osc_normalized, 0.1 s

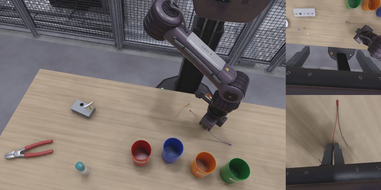R 484 12 12, 0 0 -100, -84 53 0, 4. L 498 201 409, 0 0 -100, 0 -100 0, 110. Camera 865 -199 782, -52 -8 -85, -18 98 2

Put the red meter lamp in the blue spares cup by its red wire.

[0.000, 0.000, 0.000, 0.000, 0.000, 0.000, 0.99, 0.000, 0.000, 0.000, 0.000, 0.000, 0.000, -1.00]
